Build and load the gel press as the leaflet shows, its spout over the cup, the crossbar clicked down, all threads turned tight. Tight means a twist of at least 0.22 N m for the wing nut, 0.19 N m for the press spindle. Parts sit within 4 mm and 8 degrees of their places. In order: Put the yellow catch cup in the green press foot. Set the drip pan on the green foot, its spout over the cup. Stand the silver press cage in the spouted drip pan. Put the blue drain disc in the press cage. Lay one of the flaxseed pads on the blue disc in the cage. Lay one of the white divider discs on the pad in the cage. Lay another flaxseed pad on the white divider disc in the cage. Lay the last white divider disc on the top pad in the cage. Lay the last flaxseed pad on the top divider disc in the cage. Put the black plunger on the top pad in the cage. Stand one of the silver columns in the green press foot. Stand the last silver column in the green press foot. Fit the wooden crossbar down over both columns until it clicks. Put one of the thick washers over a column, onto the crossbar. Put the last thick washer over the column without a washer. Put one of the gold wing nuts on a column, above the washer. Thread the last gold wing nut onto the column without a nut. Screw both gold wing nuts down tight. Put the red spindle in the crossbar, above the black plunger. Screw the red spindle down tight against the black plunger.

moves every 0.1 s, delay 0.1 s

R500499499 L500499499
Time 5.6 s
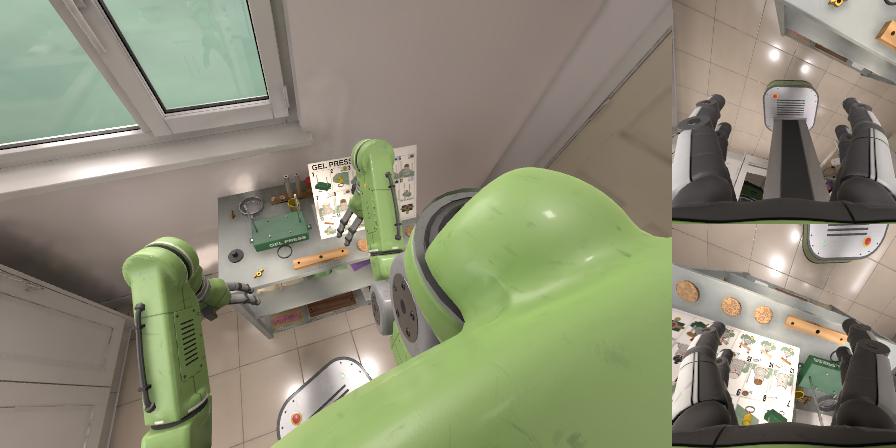C553 R520645359500600500421500439126t518426647i518574647m482574647r482426647e530610288 L434645293500600500579500561126t518574647i518426647m482426647r482574647e451611223

B503499496
B512495486
B524488472
B536482459
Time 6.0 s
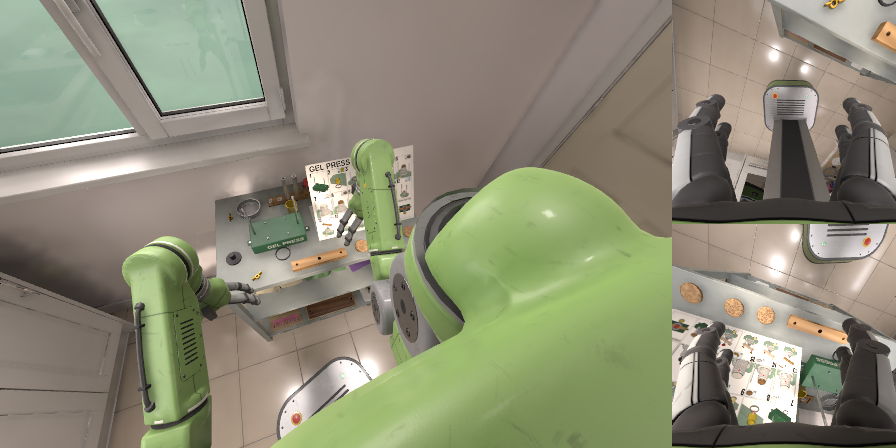C552 R520645360500600501421500439126t518426647i518574647m482574647r482426647e529610291 L433645294500600501579499561126t518574647i518426647m482426647r482574647e451611227

B545478449
B551474441
B554472437
L502500499 B554472437
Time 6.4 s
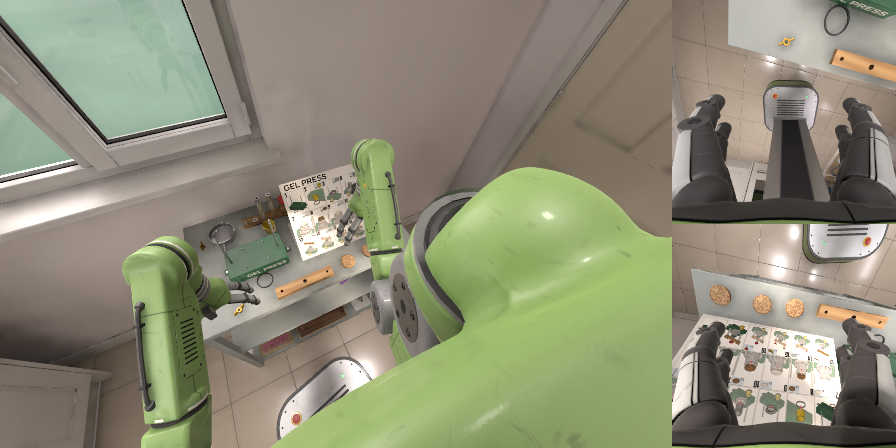C553 R520645359500600500421500439126t518426647i518574647m482574647r482426647e531610287 L434646293500600500579500561126t518574647i518426647m482426647r482574647e452610223

B551474440
B545477447
B538481456
B527487468
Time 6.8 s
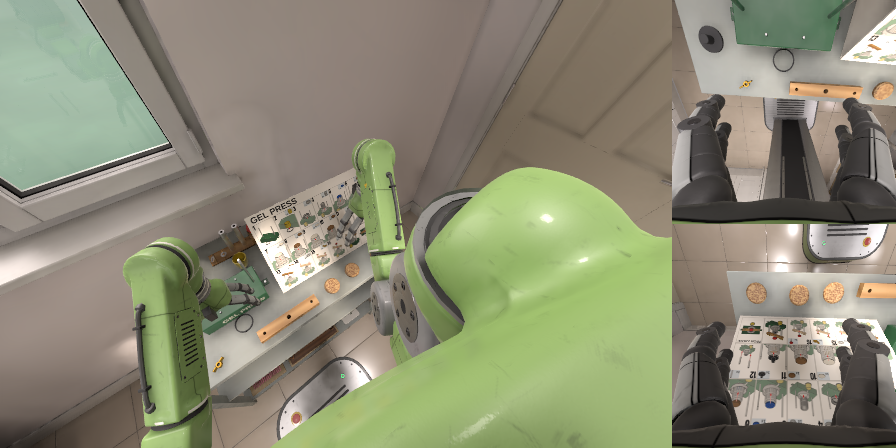C553 R520646358500600499421500439126t518426647i518574647m482574647r482426647e530610284 L434646292500600500579500561126t518574647i518426647m482426647r482574647e452610219

B515493482
hold
hold
hold
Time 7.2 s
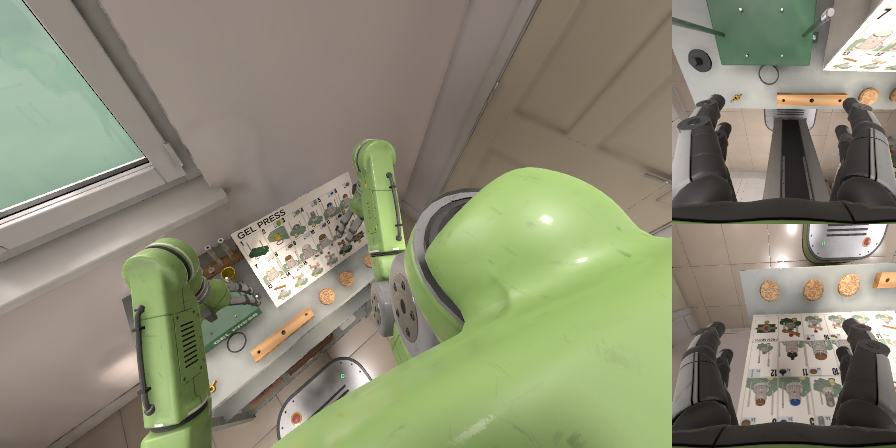C553 R520645358500600500421500439126t518426647i518574647m482574647r482426647e530610286 L434645292500600500579500561126t518574647i518426647m482426647r482574647e451610222

hold
hold
hold
hold
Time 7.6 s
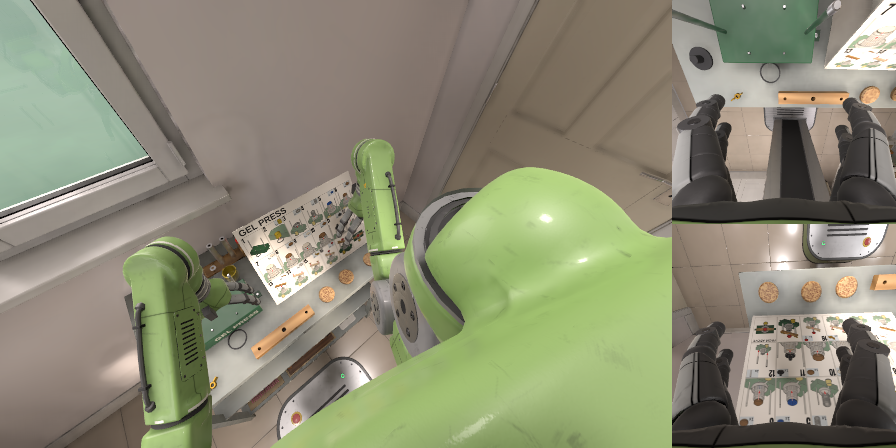C553 R520645359500600500421500439126t518426647i518574647m482574647r482426647e530610288 L434645293500600500579500561126t518574647i518426647m482426647r482574647e451611223

hold
hold
L491498503500497500500t500497500i500503500m500503500r500497500
L480496511500494500500t500492500i500509500m500509500r500491500
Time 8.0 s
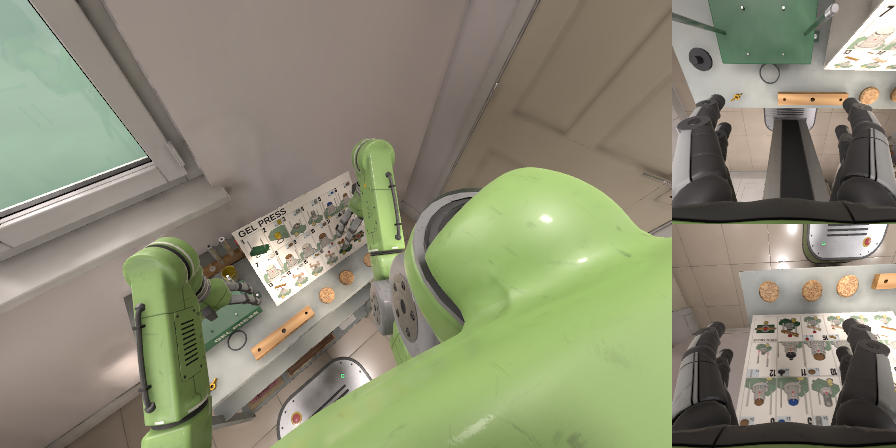C553 R520645359500600500421500439126t518426647i518574647m482574647r482426647e530610288 L433645294500600500578500562126t518573647i518427647m482427647r482573647e451610225

L469495522500490500500t500488500i500512500m500512500r500488500
L462494531500487500500t500489500i500511500m500511500r500489500
L460495538501485500500t500492500i500511500m500511500r500489500
L463498542501485501500t500494500i500511500m500511500r500489500e478494544
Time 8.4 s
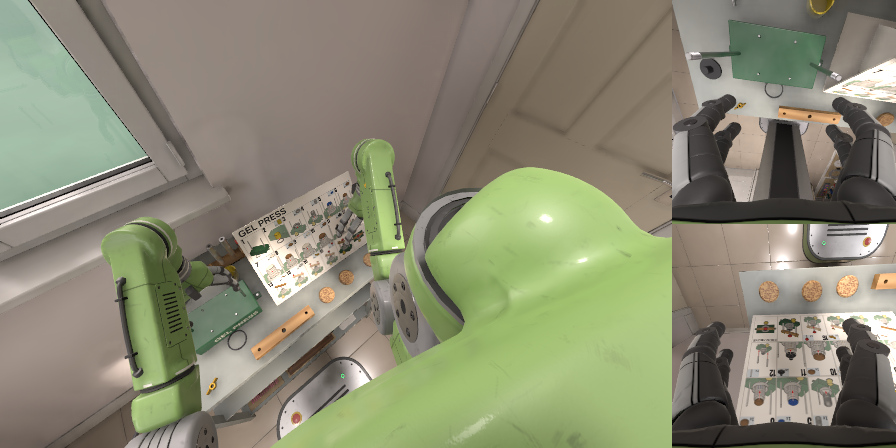C553 R520645359500600500421500439126t518426647i518574647m482574647r482426647e530610288 L418644305501600499566500575103t518560647i518441647m482441647r482559647e444608238

L470507544501485501500t500495500i500511500m500511500r500489500e480494541
L478516544501486501500t500495500i500511500m500511500r500489500
L485530540502488501500t500493500i500511500m500511500r500489500
L491540534502491501500t500492500i500511500m500511500r500489500
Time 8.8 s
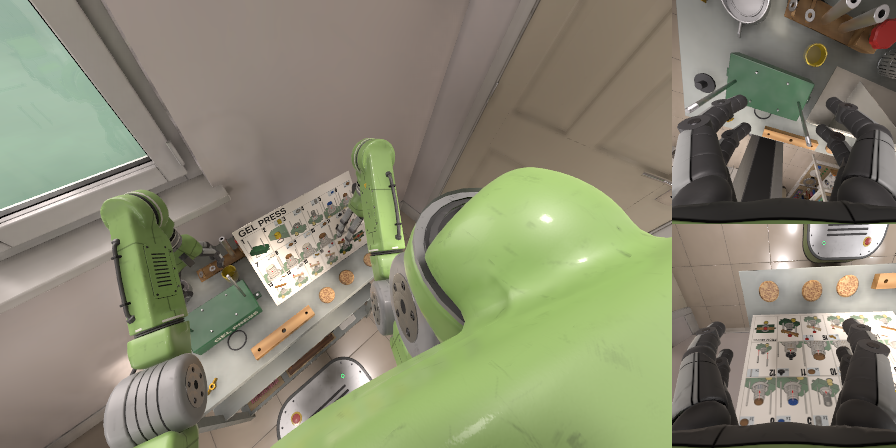C553 R520645359500600500421500439126t518426647i518574647m482574647r482426647e530610287 L408650323501600499551501586082t518553647i518454647m482454647r482546647e436607255

R500500499 L495548529502492501500t500491500i500510500m500510500r500490500
L497550526502493501500t500491500i500505500m500505500r500495500
L499551525502493501500t500491500i500503500m500503500r500497500
L500550524502493500500t500492500
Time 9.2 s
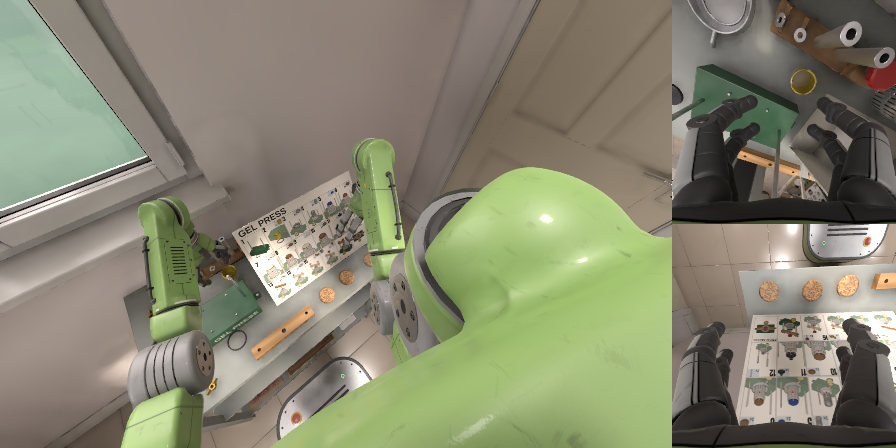C553 R520645359500600500421500439126t518426647i518574647m482574647r482426647e530610287 L406670335500600499541501591063t518541647i518463647m482463647r482537647e434614264

L501542520502494500500t500494499i500514498m500514498r500486498
L502532515502496501500t500498500i500501500m500501500r500499500
L502517508502498501500t500499500
hold
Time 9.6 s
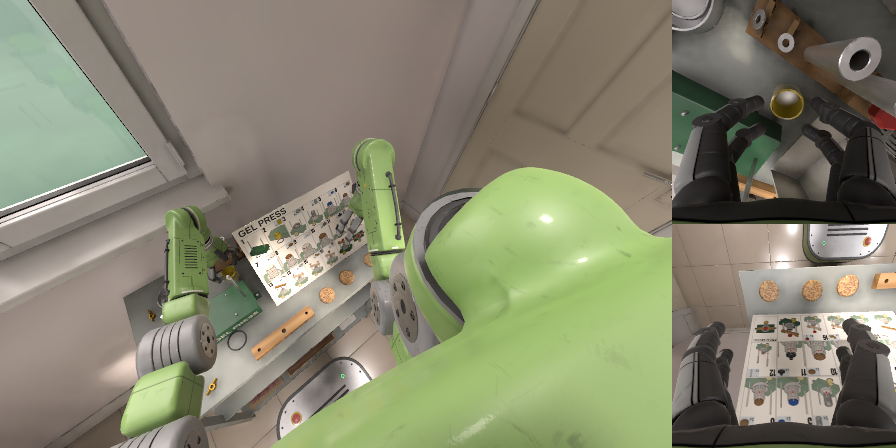C553 R520645358500600500421500439126t518426647i518574647m482574647r482426647e530610287 L406683341500600499535501594054t518536647i518467647m482467647r482533647e433615269

L501500499
hold
hold
L500504499
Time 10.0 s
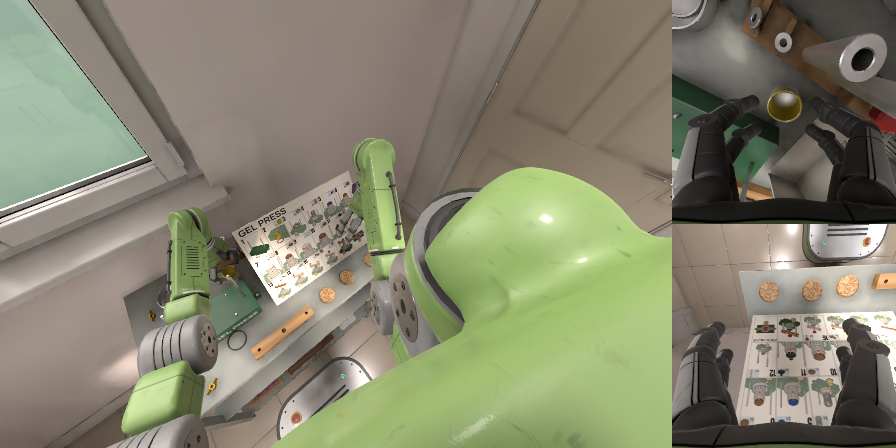C553 R520645359500600500421500439126t518426647i518574647m482574647r482426647e530610287 L406684342500600500535500594056t518536647i518464647m482464647r482536647e433615269

L501509499
L501513498
L501515498
L500514499
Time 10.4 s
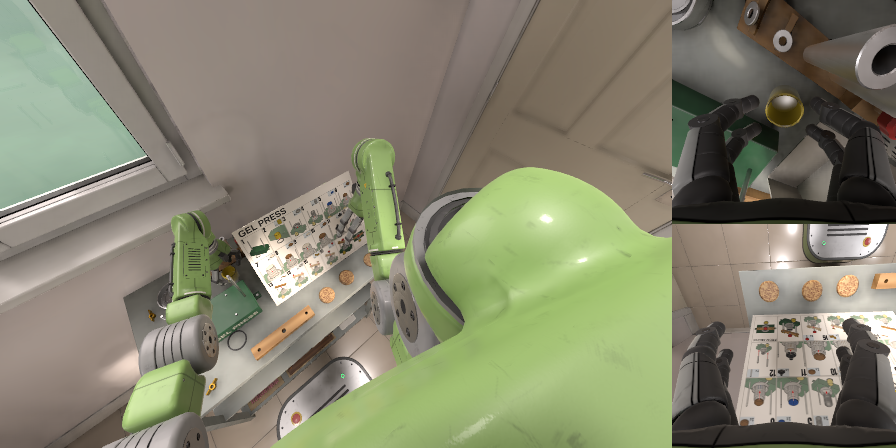C553 R520645359500600500421500439126t518426647i518574647m482574647r482426647e530610287 L407689341500600500535500594056t518536647i518464647m482464647r482536647e433616269

L500510499
L500505499
hold
hold
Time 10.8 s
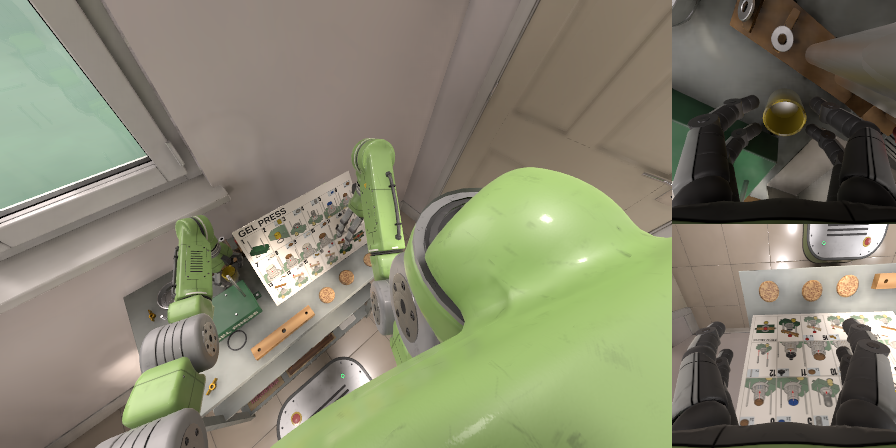C553 R520645359500600500421500439126t518426647i518574647m482574647r482426647e530610287 L407692342500600500535500594056t518536647i518464647m482464647r482536647e433616270

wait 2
L500499498
hold
L500498497
hold
L500499498
hold
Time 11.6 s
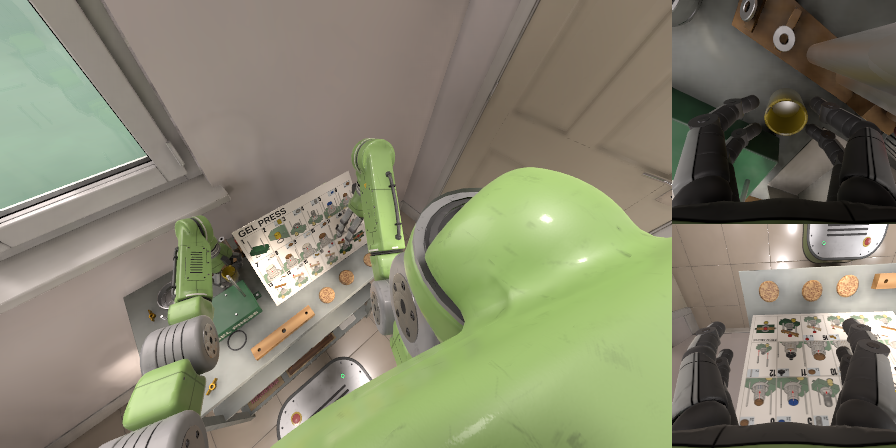C553 R520645359500600500421500439126t518426647i518574647m482574647r482426647e530610287 L407691341500600500535500594056t518536647i518464647m482464647r482536647e433617269

Lt500497500i500503500m500503500r500497500
L500500500t500491500i500509500m500509500r500491500
L499500501t500488500i500512500m500512500r500488500
L500500501t500488500i500513500m500513500r500487500
L500501500t500497499i500502499m500502499r500498499
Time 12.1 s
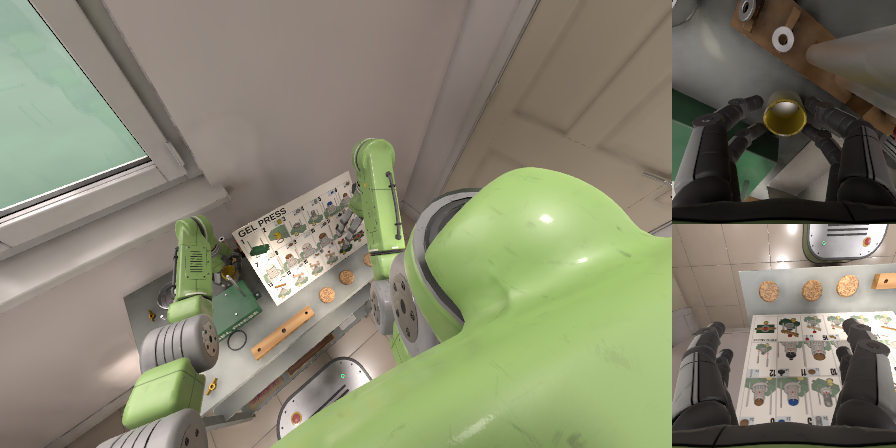C553 R520645359500600500421500439126t518426647i518574647m482574647r482426647e530610287 L406692342500600500535500594037t518526647i518473647m482473647r482527647e433616270

Lt500495499i500507498m500507498r500493498
Lt500491497i500514495m500514495r500487495
Lt500487496i500519494m500519494r500482494
Li500518494
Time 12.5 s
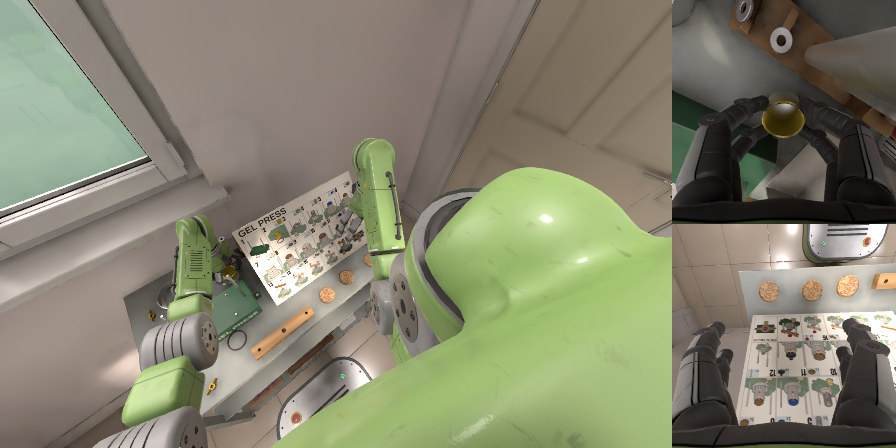C553 R520645359500600500421500439126t518426647i518574647m482574647r482426647e530610287 L407692342500600500535500594030t519523646i518476646m482477646r482523646e433616270

L500497499
L500488498
L499476496500501500500
L497465486500503500500
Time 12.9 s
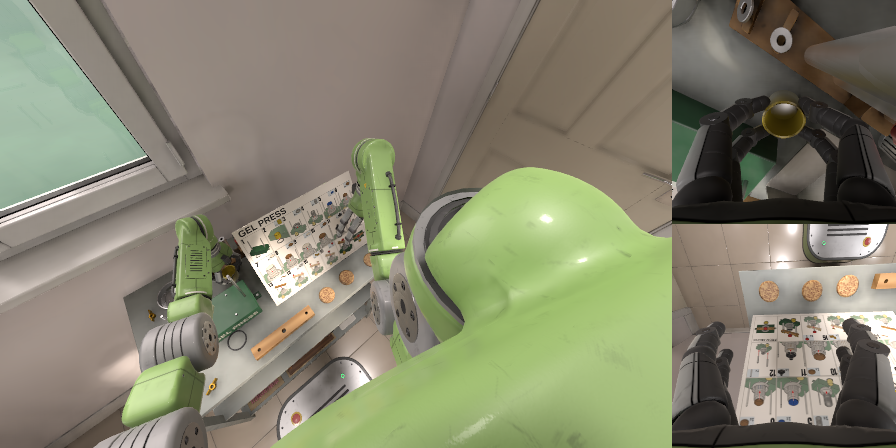C553 R520645359500600500421500439126t518426647i518574647m482574647r482426647e530610287 L407689342500600500535500594029t519523646i518477646m482477646r482523646e433616269

L495461474500506500500t500488496i500518494m500518494r500482494
L496468459500510500500
L497479449499513500500
L502491443499515500500
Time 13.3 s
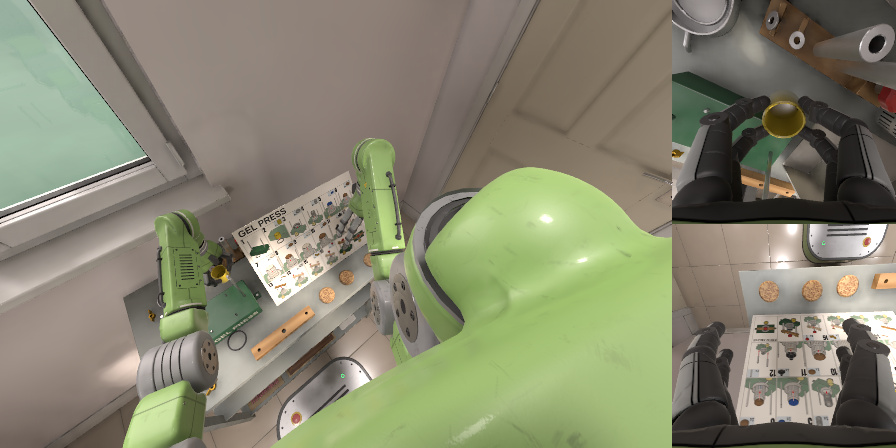C553 R520645359500600500421500439126t518426647i518574647m482574647r482426647e530610287 L405676330500600501545499589029t519523646i518477646m482478646r482523646e435621256

L508497442499515499500
L516500443498515499500
L522501446498515500500
L529503450499515500500
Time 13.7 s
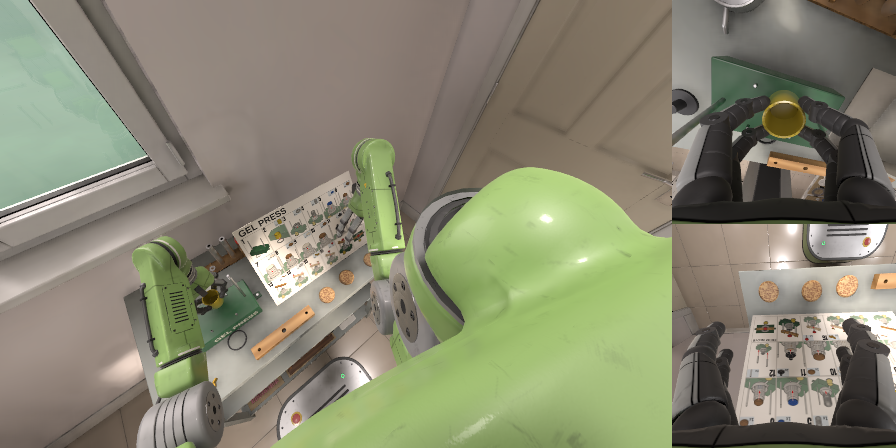C553 R520645359500600500421500439126t518426647i518574647m482574647r482426647e530610288 L411674305500600501565499576029t519523646i518477646m482478646r482523646e443626236

L533505454499515500500
L530508464499512500500
L524509474499509499500
L514507486499505499500
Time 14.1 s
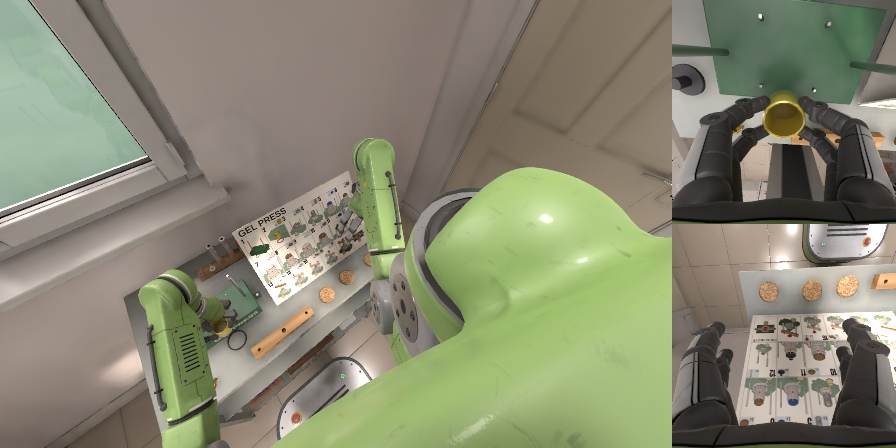C553 R520645359500600500421500439126t518426647i518574647m482574647r482426647e530610288 L422677291500600501577500564029t519523646i518477646m482478646r482523646e451628220

hold
hold
L500500499
hold
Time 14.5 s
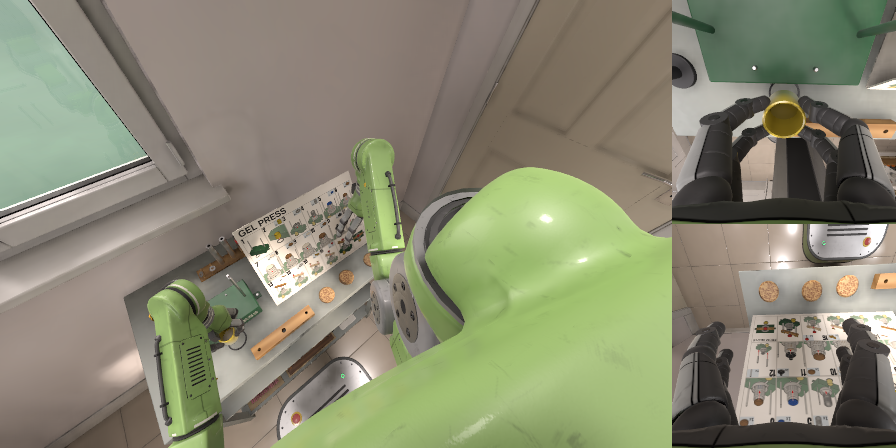C553 R520645359500600500421500439126t518426647i518574647m482574647r482426647e530610288 L424678289500600500578500563029t519523646i518477646m482478646r482523646e452628218

hold
hold
L501500499
hold
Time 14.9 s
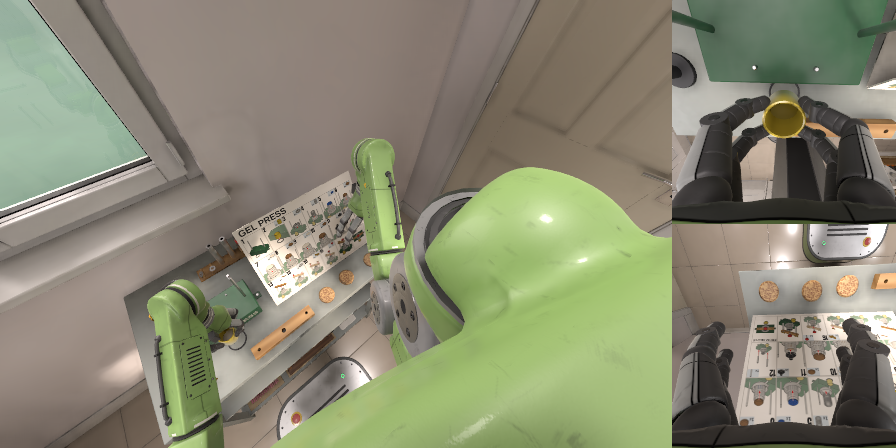C553 R520645359500600500421500439126t518426647i518574647m482574647r482426647e530610288 L424678289500600500578500563029t519523646i518477646m482478646r482523646e452628218

hold
hold
L500503499
L500507499
L500513499
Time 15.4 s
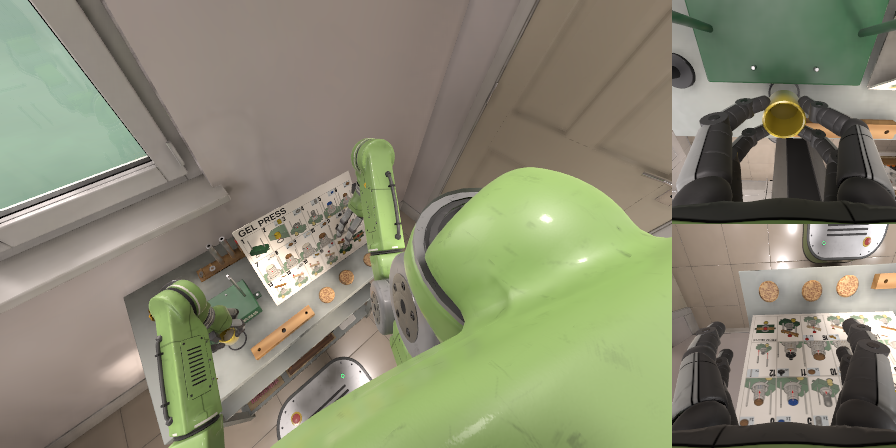C553 R520645359500600500421500439126t518426647i518574647m482574647r482426647e530610288 L424679289500600500578500563029t519523646i518477646m482478646r482523646e452629218

L500516500
L500521499
L500522499
L501519499
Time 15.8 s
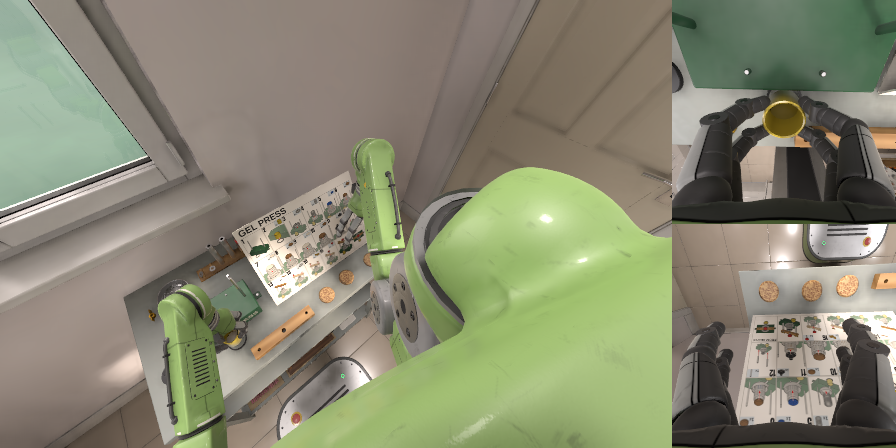C553 R520645359500600500421500439126t518426647i518574647m482574647r482426647e530610288 L424688289500600500578500563029t519523646i518477646m482478646r482523646e452632218

L500513499
L500509499t499487495i501518494m501517494r501483494
L500507499i501518494m501517494r501483494
Li501518494m501517494r501483494
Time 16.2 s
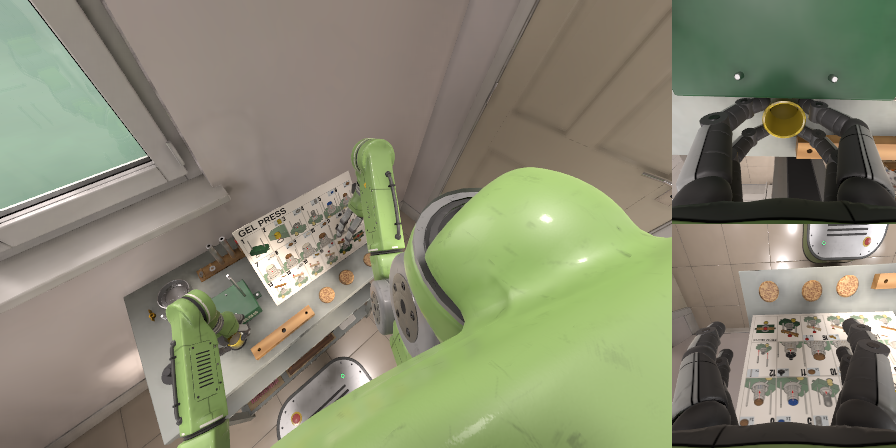C553 R520645359500600500421500439126t518426647i518574647m482574647r482426647e530610288 L424692290500600500578500563029t519522646i518477646m482477646r482523646e452633218

Lt499488496i501518494m501518494r501483495
Li501518494m501518494r501483495
Li501518494m501518494r501483495
Lt500491497i501514496m501514496r501487496
Lt500497499i500505499m500505499r500496499
Lt500501500i500499500m500499500r500501500
L500500499t500501500i500499500m500499500r500501500
L500499499t500502500i500499500m500498500r500501500
Lt500502500i500498500m500498500r500502500
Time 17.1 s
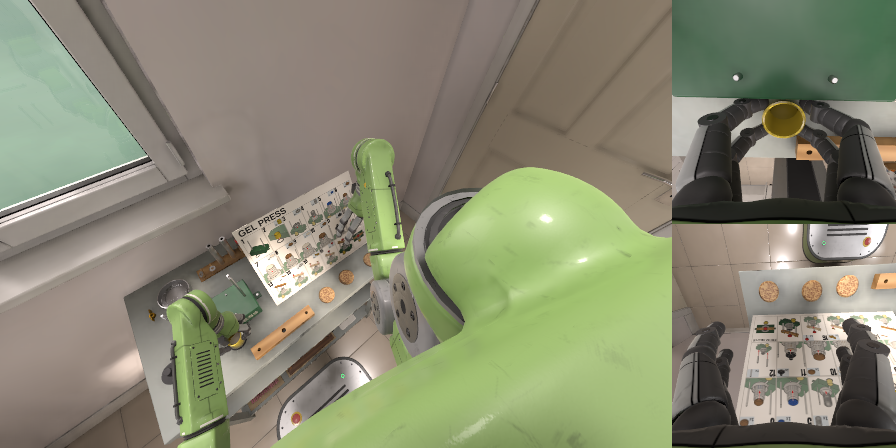C553 R520645359500600500421500439126t518426647i518574647m482574647r482426647e530610288 L423692290500600500578500563034t519525646i518475646m482475646r482525646e452633218

Lt500506500i500494500m500494500r500506500
Lt500508500i500491500m500493500r500509500
Li500494500r500507500
Lt500501500i500498500m500498500r500502500
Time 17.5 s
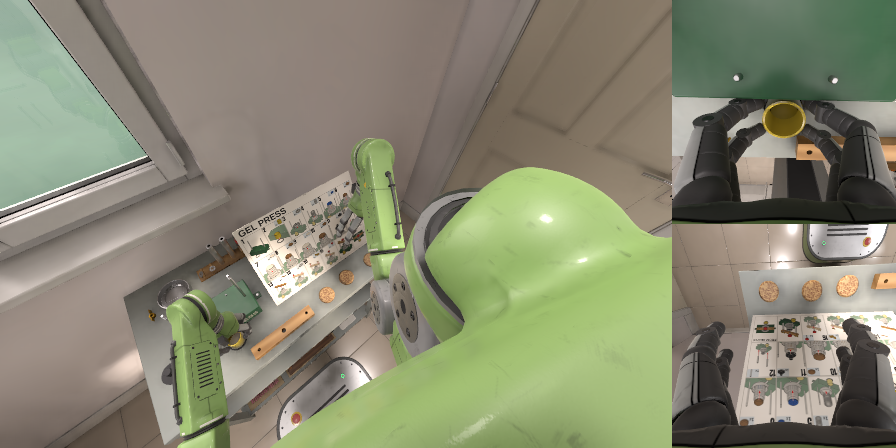C553 R520645359500600500421500439126t518426647i518574647m482574647r482426647e530610288 L424692290500600500578500563049t519532646i518467646m482468646r482533646e452633218

L501492499t500505500i500495500m500494500r500505500
L500480499t500510500i500490500m500489500r500510500
L495467499500496500500t500516500i500485500m500484500r500515500
L489458499500491500500t500517500i500482500m500482500r500518500
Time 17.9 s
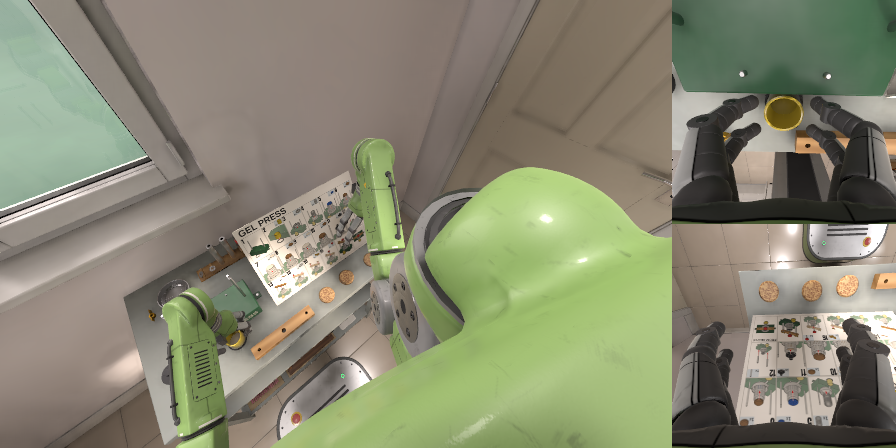C553 R520645359500600500421500439126t518426647i518574647m482574647r482426647e530610288 L422683290500600501575500566072t519545646i518456647m482456647r482543646e452631218

L477459500500482500500t500518500i500482500m500482500r500518500
L466466501499472500500t500516500i500482500m500483500r500518500
L454474503499463500500t500511500i500488500r500512500
L447479505500457500500
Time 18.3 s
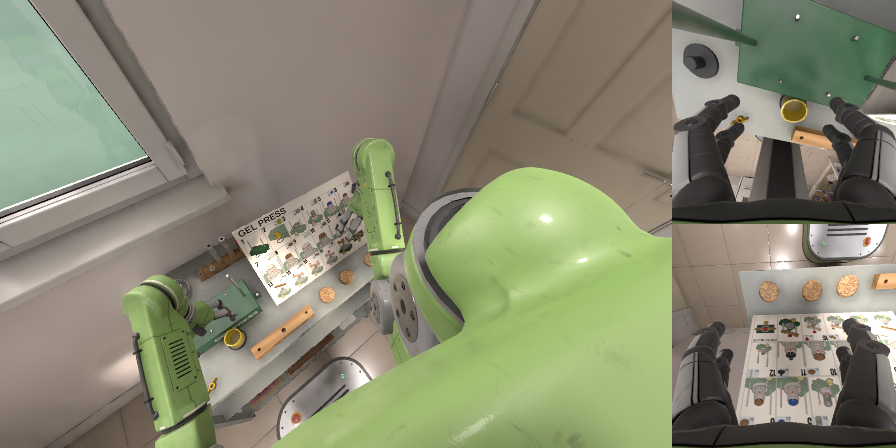C553 R520645359500600500421500439126t518426647i518574647m482574647r482426647e530610288 L407670291500600500542500591110t519563646i518437647m482438647r482563647e447626225

L442486506500454500500
L442493508500452500500
L445499509500454501500
L450502511500458501500
